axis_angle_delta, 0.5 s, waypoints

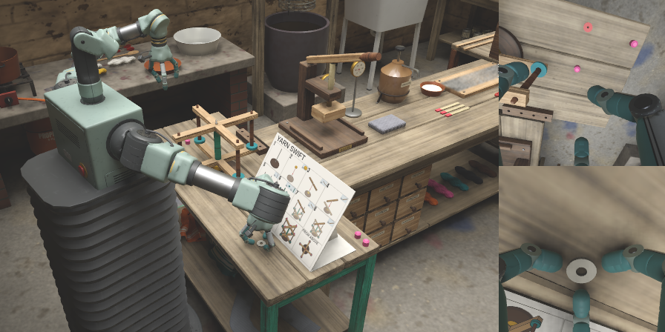R 380 -324 763, 0 1 -100, 15 99 1, 42, tips 0 -29 133, 25 15 133, -25 14 132. L 486 389 1093, -1 0 -100, -57 82 0, 82, tips 0 15 147, 56 -33 147, -57 -33 146. Base. Camera -490 -1278 1959, 54 63 -56, 76 -65 -1

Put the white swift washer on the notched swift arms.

right position: 0.0 0.0 -0.1; rotation: -0.28 -0.18 -0.94 0.1; gripper: 2.9; thumb: 0.0 0.7 0.0; index: -0.6 -0.4 0.0; middle: 0.6 -0.3 0.1
left position: 0.0 0.0 0.0; gripper: 8.2; thumb: 0.0 0.1 0.1; index: 0.0 -0.1 0.1; middle: 0.0 0.0 0.0
base: 0.0 0.0 0.0
